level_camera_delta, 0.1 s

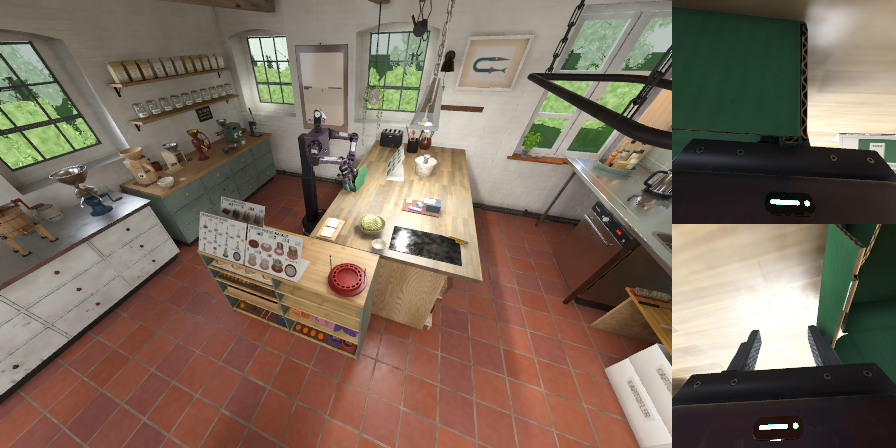R 109 1136 1914, 30 94 -17, 50 -1 87, 58. L 246 1200 2174, 60 73 -33, 48 0 88, 9. Base. Camera 1226, -2 64 77, 100 2 0

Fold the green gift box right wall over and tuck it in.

R500501500500500500501 L501509499498500497491 B500500500
